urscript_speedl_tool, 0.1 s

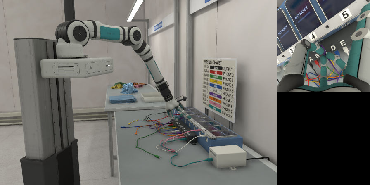R 262 428 1534, 46 88 6, -87 47 -16, 12, tips 0 -13 132, 113 -36 129, 9 11 133, -9 11 133, -112 -37 130. Base. Camera 1366, 0 16 99, 100 3 0

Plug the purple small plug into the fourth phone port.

speedl(in_tool([0.003, -0.004, 0.012, 0.00, 0.00, 0.00]), a=5)
rq_move(237)
set_thumb([0.000, 0.000, 0.000])
set_index([0.000, 0.000, 0.000])
set_middle([-0.014, -0.002, 0.007])
set_ring([0.000, 0.000, 0.000])
set_little([0.000, 0.000, 0.000])
set_base([0.000, 0.000, 0.00])
